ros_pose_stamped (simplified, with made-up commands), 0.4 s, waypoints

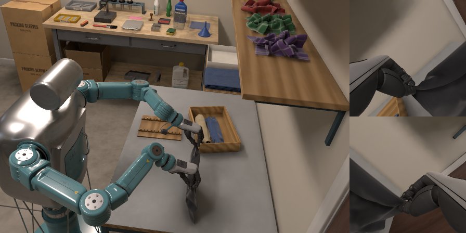R 664 -90 1014, 33 0 -94, 94 0 33, 0, tips 15 34 125, 23 49 125, 3 50 127. L 663 151 1015, 34 0 -94, -94 -1 -34, 0, tips 13 -37 125, 20 -51 126, 4 -48 126. Base. Camera 642 -938 1960, -7 80 -59, 99 13 6
right_pose: {position: {x: 0.6639, y: -0.0904, z: 1.0142}, orientation: {x: 0.696, y: 0.698, z: 0.119, w: 0.120}}
right_gripper: {position: 0.0002}
right_thumb: {thumb_x: 0.0147, thumb_y: 0.0341, thumb_z: 0.1252}
right_index: {index_x: 0.0234, index_y: 0.0490, index_z: 0.1252}
right_middle: {middle_x: 0.0031, middle_y: 0.0496, middle_z: 0.1266}
left_pose: {position: {x: 0.6628, y: 0.1507, z: 1.0146}, orientation: {x: -0.698, y: 0.695, z: -0.122, w: 0.119}}
left_gripper: {position: 0.0000}
left_thumb: {thumb_x: 0.0133, thumb_y: -0.0372, thumb_z: 0.1255}
left_index: {index_x: 0.0203, index_y: -0.0515, index_z: 0.1258}
left_middle: {middle_x: 0.0040, middle_y: -0.0482, middle_z: 0.1263}
base: {forward: 0.0000, left: 0.0000, turn_left: 0.000}

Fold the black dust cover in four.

right_pose: {position: {x: 0.6248, y: -0.0912, z: 0.9777}, orientation: {x: 0.700, y: 0.702, z: 0.093, w: 0.095}}
right_gripper: {position: 0.0000}
right_thumb: {thumb_x: 0.0170, thumb_y: 0.0579, thumb_z: 0.1165}
right_index: {index_x: 0.0196, index_y: 0.0361, index_z: 0.1192}
right_middle: {middle_x: 0.0047, middle_y: 0.0401, middle_z: 0.1213}
left_pose: {position: {x: 0.6236, y: 0.1503, z: 0.9776}, orientation: {x: -0.702, y: 0.699, z: -0.096, w: 0.094}}
left_thumb: {thumb_x: 0.0173, thumb_y: -0.0613, thumb_z: 0.1166}
left_index: {index_x: 0.0193, index_y: -0.0375, index_z: 0.1206}
left_middle: {middle_x: 0.0047, middle_y: -0.0398, middle_z: 0.1221}
base: {forward: 0.0000, left: 0.0002, turn_left: 0.000}
